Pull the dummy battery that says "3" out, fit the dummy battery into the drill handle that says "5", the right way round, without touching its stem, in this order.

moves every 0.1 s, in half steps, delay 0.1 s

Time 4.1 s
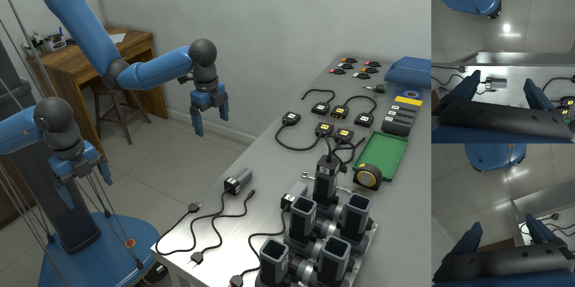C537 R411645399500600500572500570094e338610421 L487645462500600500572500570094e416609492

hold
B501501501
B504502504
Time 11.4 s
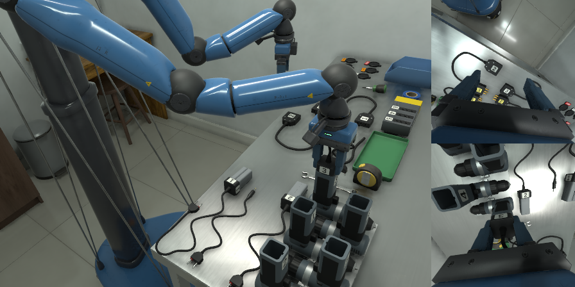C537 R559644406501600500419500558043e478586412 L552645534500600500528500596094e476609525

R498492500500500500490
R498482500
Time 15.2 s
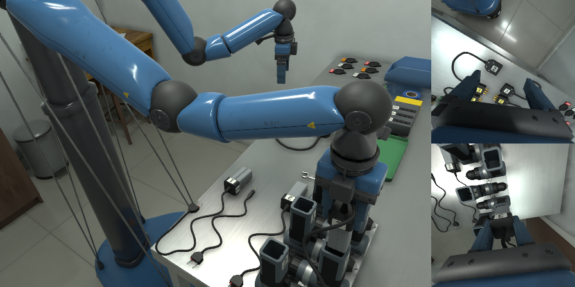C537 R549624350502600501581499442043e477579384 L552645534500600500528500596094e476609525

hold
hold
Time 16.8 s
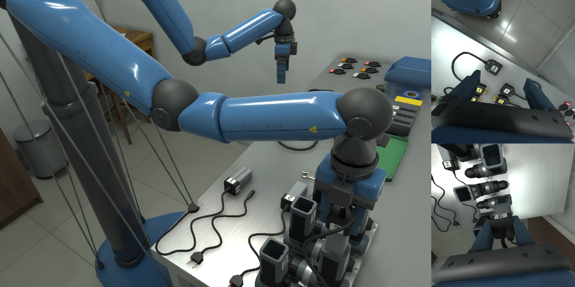C537 R548628350499600500581501441043e477579385 L552645534500600500528500596094e476609525

R498502500
hold
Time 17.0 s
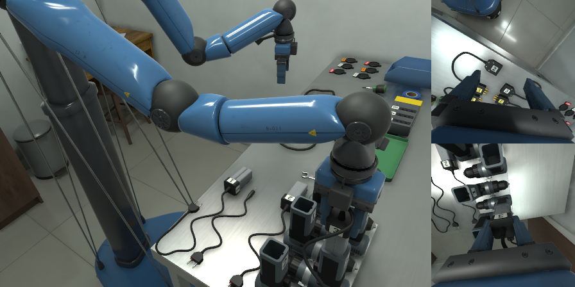C537 R548629350499600500581501441043e477579385 L552645534500600500528500596094e476609525

hold
hold
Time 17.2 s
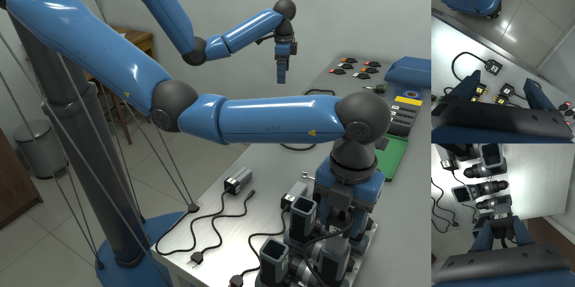C537 R548629350499600500581501441043e477579385 L552645534500600500528500596094e476609525

hold
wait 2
R498510500
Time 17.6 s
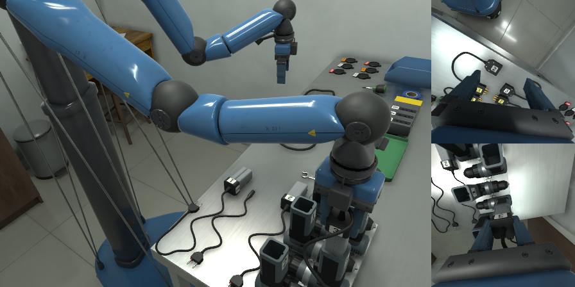C537 R548629350499600500581501441043e477579385 L552645534500600500528500596094e476609525

R498526500
R498536500
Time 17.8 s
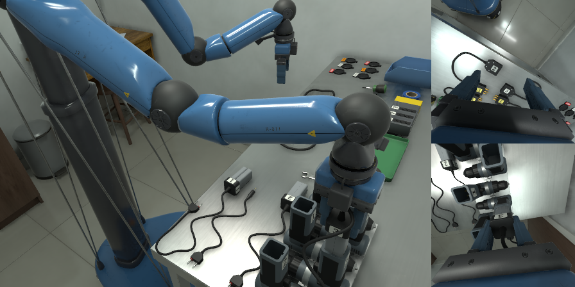C537 R548630350499600500581501441043e477579385 L552645534500600500528500596094e476609525

R498542500
R498544500
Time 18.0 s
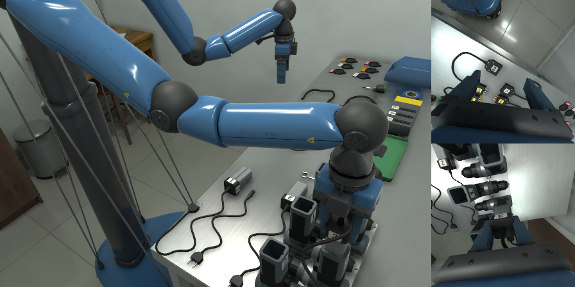C537 R548634350499600500581501441043e477580385 L552645534500600500528500596094e476609525

R498548500
R498552500
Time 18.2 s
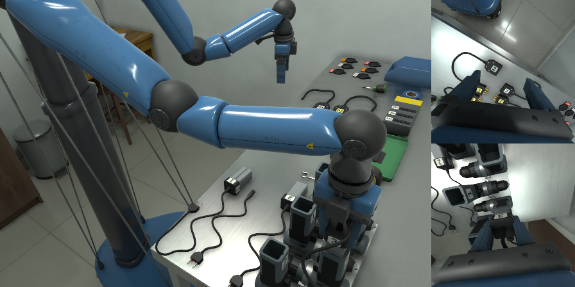C537 R548637350499600500580500441043e477579385 L551645535500600500528500596094e476609525

R498552500
R498544500
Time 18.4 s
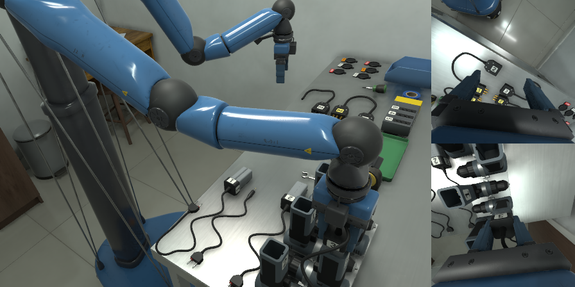C537 R548641350500600499580500441043e477579385 L551645535500600500528500596094e476609525

R498534500
R498526500
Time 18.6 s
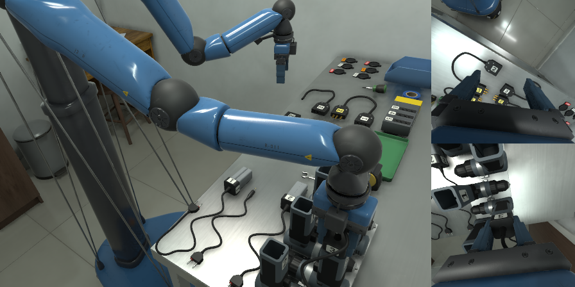C537 R548644350499600500580500441043e477579385 L551645535500600500528500596094e476609525

hold
R498516500
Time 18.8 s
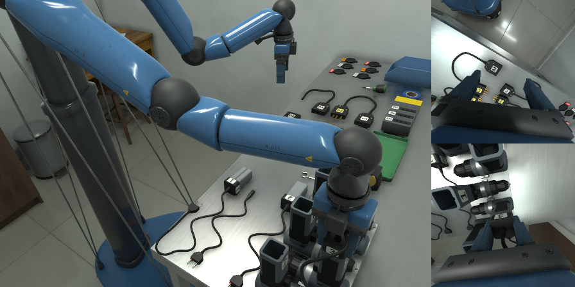C537 R548645350499600500580501441043e478578384 L551645535500600500528500596094e476609525

R496506501
R498500500
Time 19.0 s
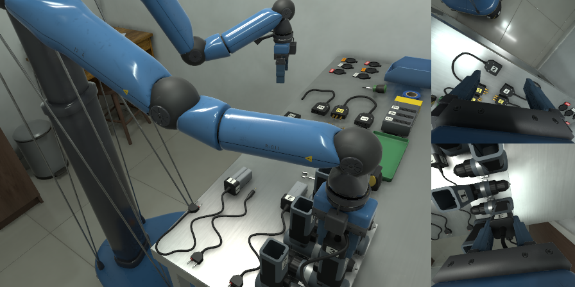C537 R548645350499600500580501441043e478578384 L551645535500600500528500596094e476609525

R498494500
hold
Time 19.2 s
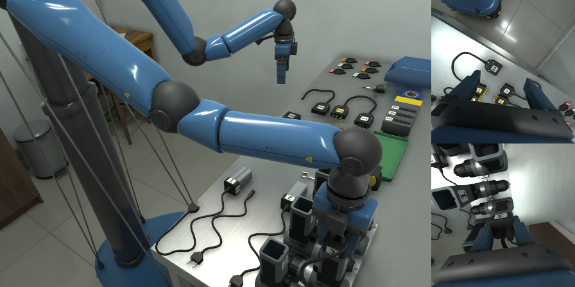C537 R548645350499600500580501441043e477580385 L552645534500600500528500596094e476609525

hold
hold
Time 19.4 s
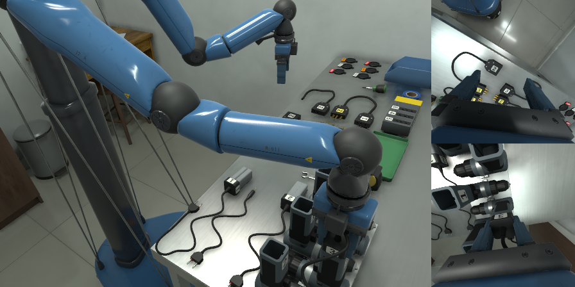C537 R548645350499600500580501441043e477580385 L552645534500600500528500596094e476609525

hold
hold
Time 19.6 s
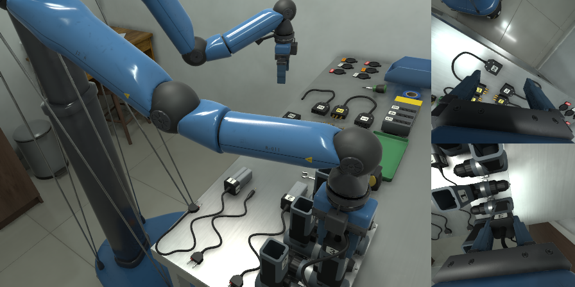C537 R548645350499600500580501441043e477580385 L552645534500600500528500596094e476609525

R498494500500500500540
R498494500500500500540
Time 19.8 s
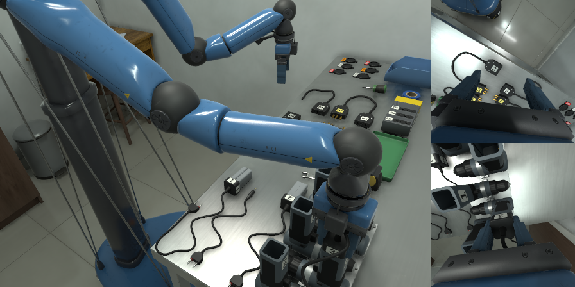C537 R548645350499600500580501441043e477580385 L552645534500600500528500596094e476609525

R498494500500500500540
R498494500500500500540
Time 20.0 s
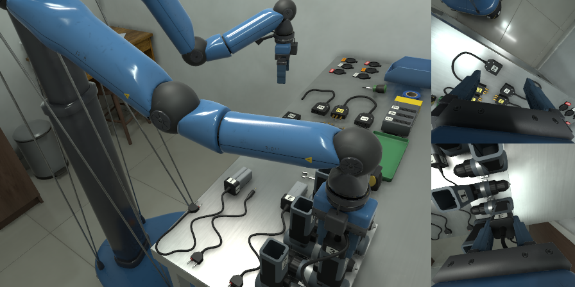C537 R548645350499600500580501441043e477580385 L552645534500600500528500596094e476609525

R498494500500500500540
R496498501500500502538
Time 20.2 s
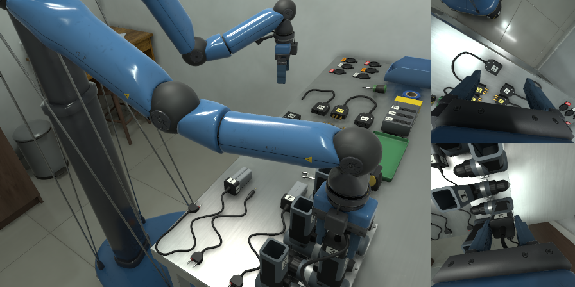C537 R548644350499600500580500441056e477580385 L552645534500600500528500596094e476609525

hold
hold
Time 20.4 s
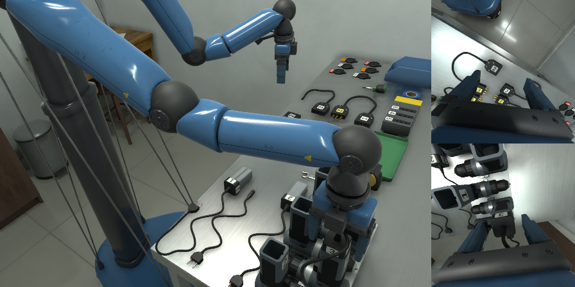C537 R548644350499600500580501440083e477579385 L551645534500600500528500596094e476609525

hold
hold
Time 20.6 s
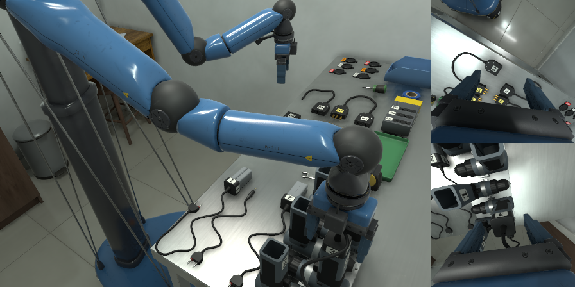C537 R548644350498600500580501440093e477579385 L552645534500600500528500596094e476609525

hold
R500478500
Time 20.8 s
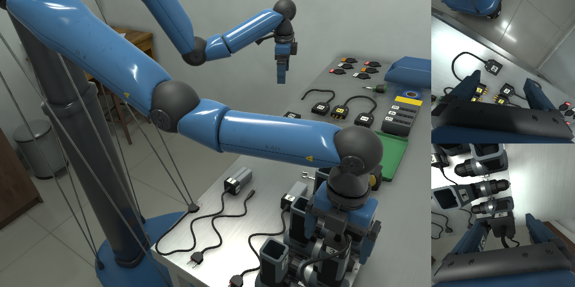C537 R548644350498600500580501441094e477579385 L552645534500600500528500596094e476609525

R500450500
R500424502
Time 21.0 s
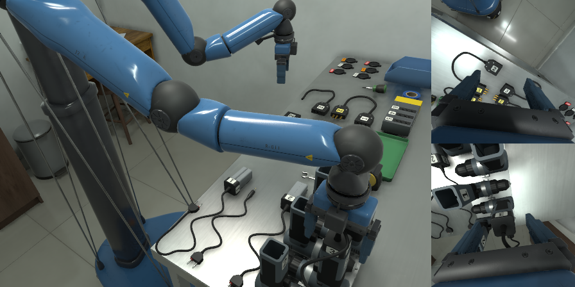C537 R548643350498600500580501441094e477579385 L552645534500600500528500596094e476609525

R498404502
R498402500
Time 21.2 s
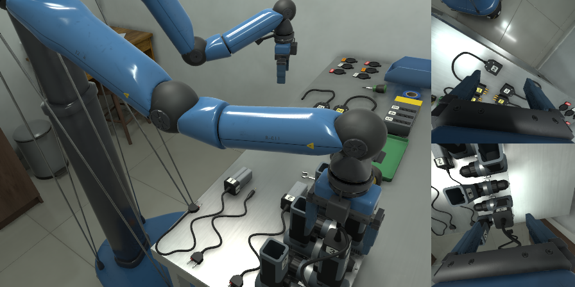C537 R548634350499600500580501441094e477580385 L552645534500600500528500596094e476609525

R498412500
R500442500
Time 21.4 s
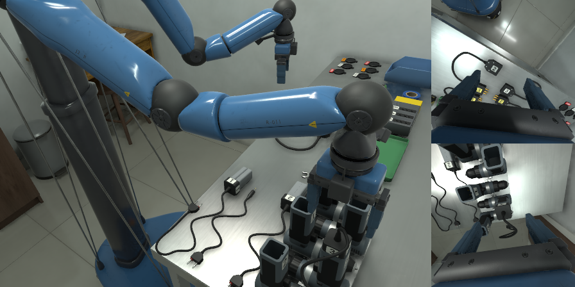C537 R548623350499600500580501441094e478578384 L552645534500600500528500596094e476609525

R500478500
hold
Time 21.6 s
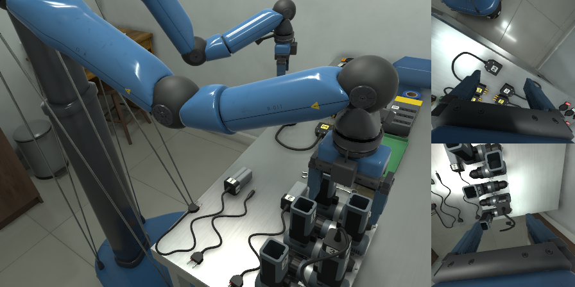C537 R548615350499600500580501441094e479576384 L551645534500600500528500596094e476609525

R500500500
hold
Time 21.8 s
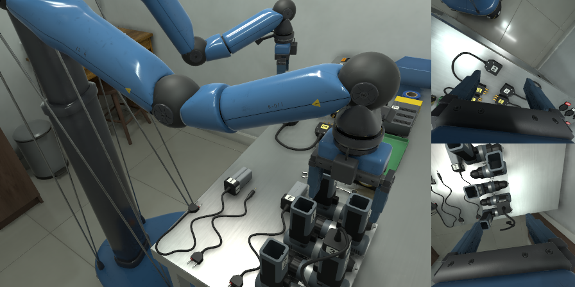C537 R548615350498600500580501441094e479576384 L552645534500600500528500596094e476609525

hold
hold
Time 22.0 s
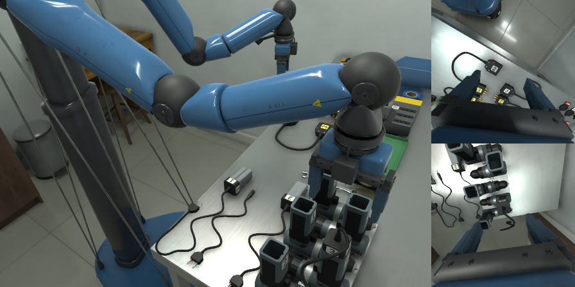C537 R548615350498600500580501441094e479576384 L552645534500600500528500596094e476609525

hold
hold
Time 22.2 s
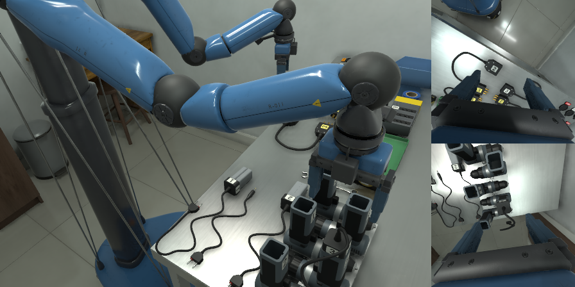C537 R548615350498600500580501441094e479576384 L552645534500600500528500596094e476609525

hold
hold
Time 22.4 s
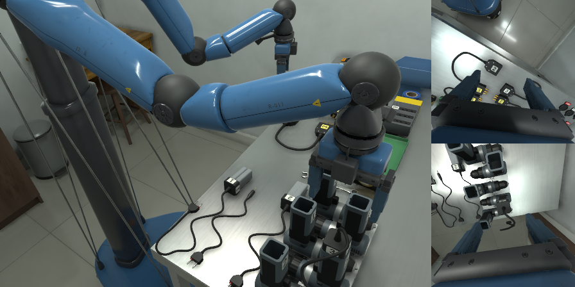C537 R548615350498600500580501441094e479576384 L552645534500600500528500596094e476609525

hold
hold
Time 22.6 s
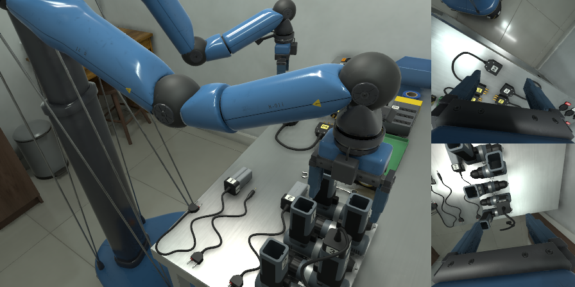C537 R548615350498600500580501441094e479576384 L552645534500600500528500596094e476609525

done
